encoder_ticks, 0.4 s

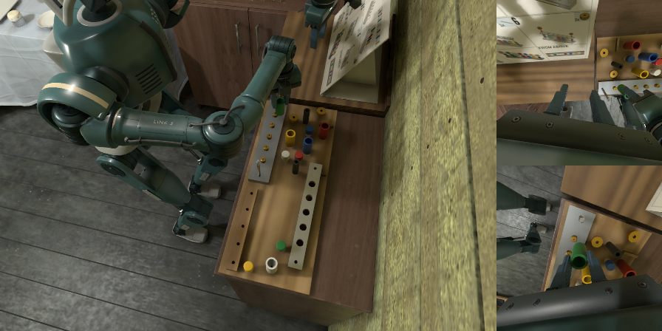R joints 83 -4 -90 76 -97 89 -41, 425 107 114, 0 0 -100, 85 52 0, 29. L joints 98 49 -88 89 -85 97 -156, 505 268 231, 0 -1 -100, -29 -96 1, 42. Torso joints 394. Base. Camera 543 -555 917, -18 46 -87, 97 24 -7
2991,1998,1023,2911,946,3057,1579,29,3159,2601,1042,3061,1085,3154,273,42,394,0,0,2048

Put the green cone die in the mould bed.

2972,1985,1006,2930,929,3042,1637,0,3159,2601,1042,3062,1085,3154,273,42,394,0,0,2048
